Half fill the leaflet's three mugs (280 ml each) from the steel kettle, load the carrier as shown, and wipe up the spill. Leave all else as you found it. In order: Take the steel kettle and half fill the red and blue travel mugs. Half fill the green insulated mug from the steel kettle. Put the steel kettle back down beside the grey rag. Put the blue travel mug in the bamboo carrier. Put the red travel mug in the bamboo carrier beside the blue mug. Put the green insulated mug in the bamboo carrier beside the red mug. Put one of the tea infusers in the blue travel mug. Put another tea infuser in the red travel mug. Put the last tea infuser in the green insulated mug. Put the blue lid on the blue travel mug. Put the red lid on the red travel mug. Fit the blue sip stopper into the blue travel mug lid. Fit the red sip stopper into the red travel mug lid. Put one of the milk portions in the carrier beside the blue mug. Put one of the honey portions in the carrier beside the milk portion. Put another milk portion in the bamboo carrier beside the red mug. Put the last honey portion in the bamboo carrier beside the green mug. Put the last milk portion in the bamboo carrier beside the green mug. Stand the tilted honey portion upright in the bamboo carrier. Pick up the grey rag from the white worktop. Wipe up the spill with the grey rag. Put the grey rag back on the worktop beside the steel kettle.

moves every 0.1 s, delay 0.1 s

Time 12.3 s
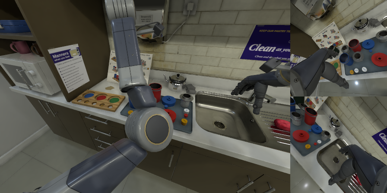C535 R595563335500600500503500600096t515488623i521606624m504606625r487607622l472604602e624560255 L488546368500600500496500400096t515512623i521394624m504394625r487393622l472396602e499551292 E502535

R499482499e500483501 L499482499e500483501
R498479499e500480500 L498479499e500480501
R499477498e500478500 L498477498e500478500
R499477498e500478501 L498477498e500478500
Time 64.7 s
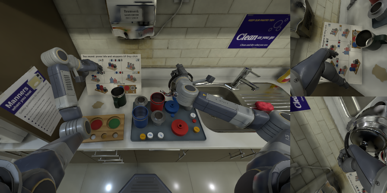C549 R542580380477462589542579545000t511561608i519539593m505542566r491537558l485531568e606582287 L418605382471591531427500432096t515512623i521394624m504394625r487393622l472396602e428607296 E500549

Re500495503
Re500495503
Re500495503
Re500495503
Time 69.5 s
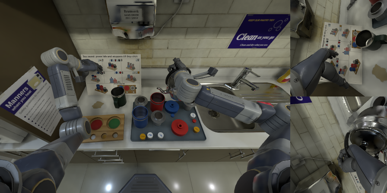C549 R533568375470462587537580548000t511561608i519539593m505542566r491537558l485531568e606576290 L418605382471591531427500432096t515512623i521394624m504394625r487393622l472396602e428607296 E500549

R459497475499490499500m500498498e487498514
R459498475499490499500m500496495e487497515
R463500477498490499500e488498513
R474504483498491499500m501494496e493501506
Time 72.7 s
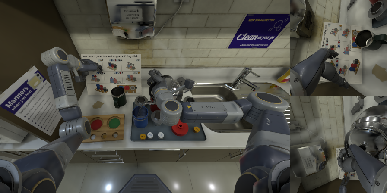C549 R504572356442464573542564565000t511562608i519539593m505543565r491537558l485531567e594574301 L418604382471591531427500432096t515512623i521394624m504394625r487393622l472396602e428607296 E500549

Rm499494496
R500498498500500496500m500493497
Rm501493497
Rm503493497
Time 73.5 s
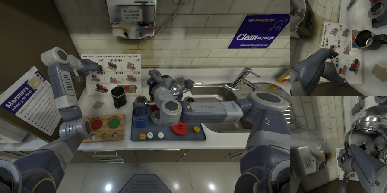C549 R504573356442464573543563565000t511561608i519539593m506542565r491537558l485531567e594574302 L418605382471591531427500432096t515512623i521394624m504394625r487393622l472396602e428607296 E500549

Rm499498498l505503495
Rm500495496
R500498498m500493497
hold
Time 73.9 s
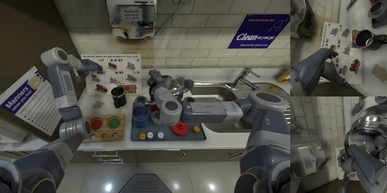C549 R504573356442465573543563565000t511562608i519539593m505543565r491538558l485531566e594574302 L418605382471591531427500432096t515512623i521394624m504394625r487393622l472396602e428607296 E500549

hold
hold
hold
hold
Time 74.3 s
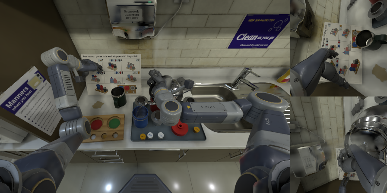C549 R504573356442465573543563565000t511561608i519539593m505542565r491538558l485531566e594574302 L418605382471591531427500432096t515512623i521394624m504394625r487393622l472396602e428607296 E500549

hold
hold
hold
R499498499500501497500
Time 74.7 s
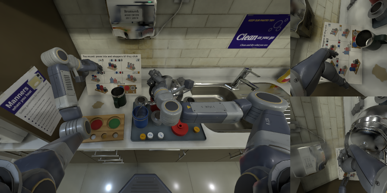C549 R504573356442465573543563565000t511561608i519539593m505542565r491538558l485531566e594574302 L418605382471591531427500432096t515512623i521394624m504394625r487393622l472396602e428607296 E500549

R499498499500502497500
hold
R499497499499502497500
hold
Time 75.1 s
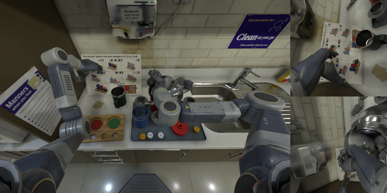C549 R504573357444464575545563563000t511561608i519539593m505542565r491538558l485531566e592574303 L418605382471591531427500432096t515512623i521394624m504394625r487393622l472396602e428607296 E500549

R499497498500502497500
R499497498500502497500
hold
R499497499499502497500
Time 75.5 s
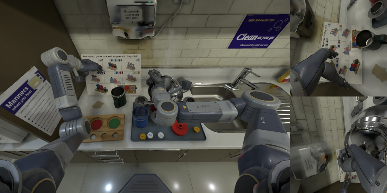C549 R503572356445464576546563563000t511561608i519539593m505542565r491538558l485531566e591575304 L418605382471591531427500432096t515512623i521394624m504394625r487393622l472396602e428607296 E500549

R499497499
R499497499500502497500
hold
R499498499499501497500
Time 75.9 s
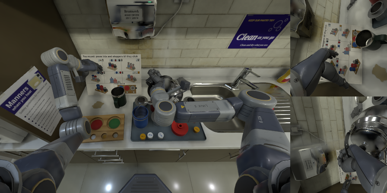C549 R503572357447464577548563561000t511561608i519539593m505542565r491538558l485531566e589575305 L418605382471591531427500432096t515512623i521394624m504394625r487393622l472396602e428607296 E500549

hold
hold
hold
hold
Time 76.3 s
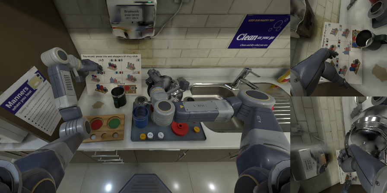C549 R503572357448465578548563561000t511561608i519539593m505542565r491538558l485531566e588575305 L418605382471591531427500432096t515512623i521394624m504394625r487393622l472396602e428607296 E500549

hold
hold
hold
hold
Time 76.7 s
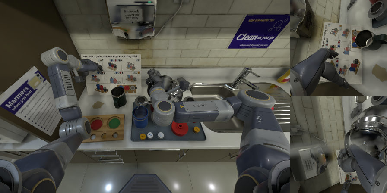C549 R503572357448465578548563561000t511561608i519539593m505542565r491538558l485531566e588575305 L418605382471591531427500432096t515512623i521394624m504394625r487393622l472396602e428607296 E500549

hold
hold
R500497498500500497500
R500497498500500496500
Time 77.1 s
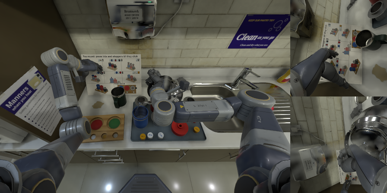C549 R503572357448465578548563561000t511561608i519539593m505542565r491538558l485531566e588575305 L418605382471591531427500432096t515512623i521394624m504394625r487393622l472396602e428607296 E500549

R500498498500500496500
R499498498500500496500
R499498498500500496500
R500497498500500496500
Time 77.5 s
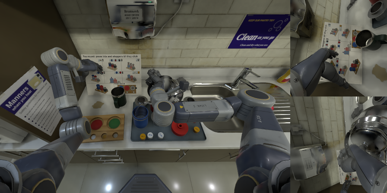C549 R503572357447465577549561562000t511561608i519539593m505542565r491538558l485531566e588574305 L418605382471591531427500432096t515512623i521394624m504394625r487393622l472396602e428607296 E500549

hold
R500498498
hold
hold
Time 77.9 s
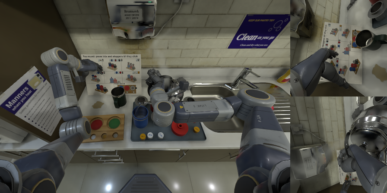C549 R503572356447465577550561562000t511561608i519539593m505542565r491538558l485531566e588574305 L418605382471591531427500432096t515512623i521394624m504394625r487393622l472396602e428607296 E500549

hold
hold
hold
hold
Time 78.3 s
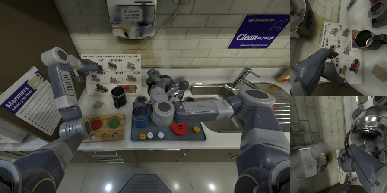C549 R503572356447465577550561562000t511561608i519539593m505542565r491538558l485531566e588574305 L418605382471591531427500432096t515512623i521394624m504394625r487393622l472396602e428607296 E500549

hold
hold
hold
hold
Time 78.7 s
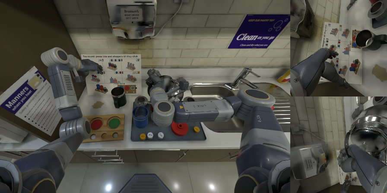C549 R503572356447465577550561562000t511561608i519539593m505542565r491538558l485531566e588574306 L418605382471591531427500432096t515512623i521394624m504394625r487393622l472396602e428607296 E500549

hold
hold
hold
R499498498500499496500
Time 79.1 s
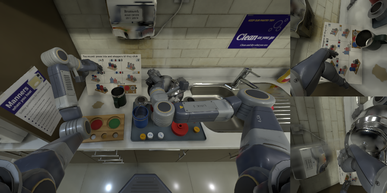C549 R503572356447465577550561562000t511561608i519539593m505542565r491538558l485531566e588574305 L418605382471591531427500432096t515512623i521394624m504394625r487393622l472396602e428607296 E500549

hold
R499499497500499496500
R498499497500499496500
R498499497500499496500
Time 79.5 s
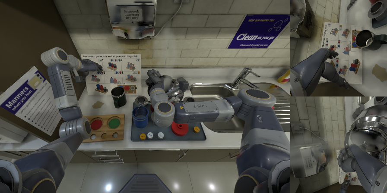C549 R502572356445465576550560563000t511561608i519539593m505542565r491538558l485531566e588574305 L418605382471591531427500432096t515512623i521394624m504394625r487393622l472396602e428607296 E500549

R498499498500499496500
R498499498500499496500
R499499498500499496500
R499499497500499496500
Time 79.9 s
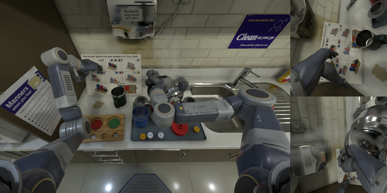C549 R501573356443466575550558564000t511561608i519539593m505542565r491538558l485531566e588573306 L418605382471591531427500432096t515512623i521394624m504394625r487393622l472396602e428607296 E500549

R498498497500499496500
R498498497500498496500
R498499498500498496500
R499499498501499496500
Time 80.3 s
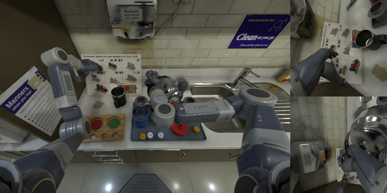C549 R500573355441466574549557566000t511561608i519539593m505542565r491538558l485531566e589573305 L418605382471591531427500432096t515512623i521394624m504394625r487393622l472396602e428607296 E500549

R499499498
R499499498500499496500
hold
hold
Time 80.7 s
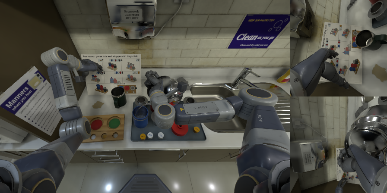C549 R500574355440466572549555567000t511561608i519539593m505542565r491538558l485531566e589572305 L418605382471591531427500432096t515512623i521394624m504394625r487393622l472396602e428607296 E500549

R500498498
hold
hold
hold
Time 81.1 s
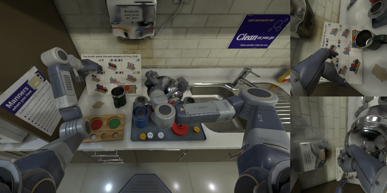C549 R500574355440466572549555567000t511561608i519539593m505542565r491538558l485531566e589572305 L418605382471591531427500432096t515512623i521394624m504394625r487393622l472396602e428607296 E500549

hold
hold
hold
hold
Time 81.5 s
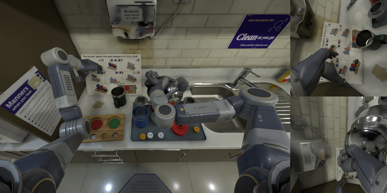C549 R500574355440466572549556567000t511561608i519539593m505542565r491538558l485531566e589572305 L418605382471591531427500432096t515512623i521394624m504394625r487393622l472396602e428607296 E500549

hold
hold
hold
hold
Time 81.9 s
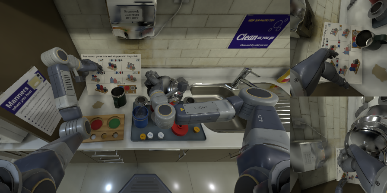C549 R500574355440467572549556567000t511561608i519539593m505542565r491538558l485531566e589572305 L418605382471591531427500432096t515512623i521394624m504394625r487393622l472396602e428607296 E500549

hold
hold
hold
hold
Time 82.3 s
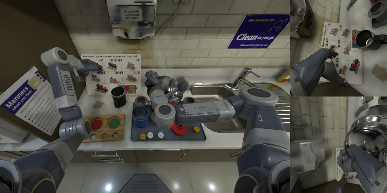C549 R500574355440467572549555567000t511561608i519539593m505542565r491538558l485531566e589572305 L418605382471591531427500432096t515512623i521394624m504394625r487393622l472396602e428607296 E500549

hold
hold
hold
hold
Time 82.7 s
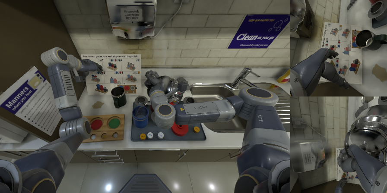C549 R500574355440467572549555567000t511561608i519539593m505542565r491538558l485531566e589572305 L418605382471591531427500432096t515512623i521394624m504394625r487393622l472396602e428607296 E500549

hold
hold
R501498499499500499500
R505496501496501504500
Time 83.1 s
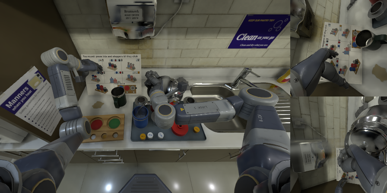C549 R500574355440466572549556567000t511561608i519539593m505542565r491538558l485531566e589573305 L418605382471591531427500432096t515512623i521394624m504394625r487393622l472396602e428607296 E500549

R509495504494501509500
R512494505493501511500
R512495505492500511500
R507496502495500506500
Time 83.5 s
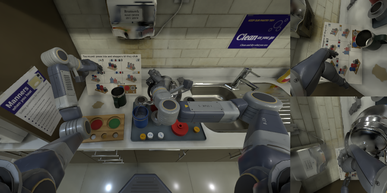C549 R504572357447463576540569561000t511561608i519539593m505542565r491538558l485531566e592575303 L418605382471591531427500432096t515512623i521394624m504394625r487393622l472396602e428607296 E500549

hold
hold
hold
R500498499499500499500
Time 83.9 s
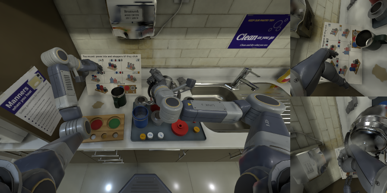C549 R505572358448463577537572559000t511561608i519539593m505542565r491538558l485531566e594576301 L418605382471591531427500432096t515512623i521394624m504394625r487393622l472396602e428607296 E500549

hold
hold
R500498498
hold
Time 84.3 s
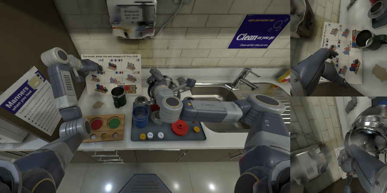C549 R505572358449463577536573559000t511561608i519539593m505542565r491538558l485531566e594576301 L418605382471591531427500432096t515512623i521394624m504394625r487393622l472396602e428607296 E500549

hold
hold
hold
hold
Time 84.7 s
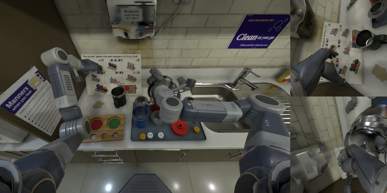C549 R505572358448463577536572559000t511561608i519539593m505542565r491538558l485531566e594576301 L418605382471591531427500432096t515512623i521394624m504394625r487393622l472396602e428607296 E500549

hold
hold
hold
hold
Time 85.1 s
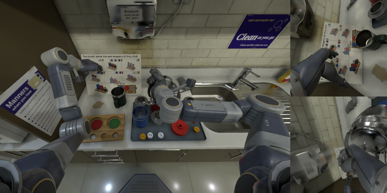C549 R505572358448463577536572559000t511561608i519539593m505542565r491538558l485531566e594576301 L418605382471591531427500432096t515512623i521394624m504394625r487393622l472396602e428607296 E500549

hold
hold
hold
R499497500
